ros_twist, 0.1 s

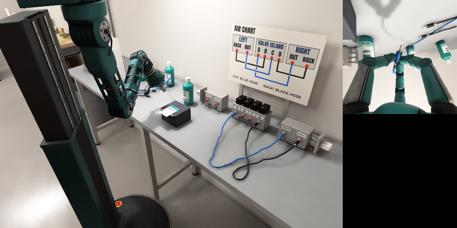R 288 371 1005, 26 65 -71, -45 74 51, 6, tips 0 -19 153, 6 4 148, -7 4 148. Base. Camera 288 -788 1575, 3 83 -55, 99 -8 -7

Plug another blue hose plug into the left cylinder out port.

twist: {linear: {x: 0.058, y: -0.103, z: -0.001}, angular: {x: 0.50, y: 0.45, z: -0.75}}
gripper: {position: 0.008}
thumb: {thumb_x: 0.000, thumb_y: 0.000, thumb_z: 0.000}
index: {index_x: 0.000, index_y: 0.000, index_z: 0.000}
middle: {middle_x: 0.000, middle_y: 0.000, middle_z: 0.000}
cmd_vel: {linear: {x: 0.000, y: 0.000}, angular: {z: 0.00}}
